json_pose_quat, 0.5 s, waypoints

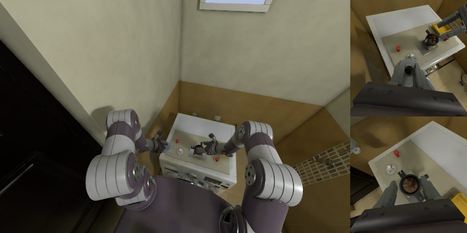R 454 -36 142, 31 61 -73, 89 -46 -1, 62. L 357 203 193, 56 -41 -72, -58 -81 1, 27. Base. Camera -5 26 923, 64 21 -74, 31 -95 0
{"right": {"position": [0.454, -0.036, 0.142], "rotation": [0.192, -0.797, -0.481, -0.312], "gripper": 0.062}, "left": {"position": [0.357, 0.203, 0.193], "rotation": [0.116, 0.884, -0.282, 0.354], "gripper": 0.027}, "base": [0.000, 0.000, 0.000]}

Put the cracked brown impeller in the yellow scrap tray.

{"right": {"position": [0.458, -0.022, 0.120], "rotation": [0.193, -0.794, -0.485, -0.311], "gripper": 0.031}, "left": {"position": [0.356, 0.203, 0.193], "gripper": 0.017}}
